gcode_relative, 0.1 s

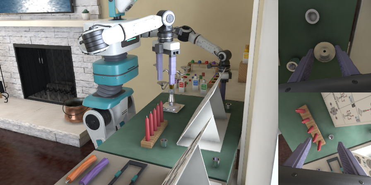R 441 -241 1079, 0 0 -100, 87 -50 0, 69. L 593 295 821, 0 1 -100, -25 97 1, 55. Base. Camera 857 -1291 1426, -44 83 -34, 89 45 -5

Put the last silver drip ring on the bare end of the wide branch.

T2 G91 G1 X-14.1 Y-2.9 Z13.9 A0.0 B0.0 C0.0 S47.7
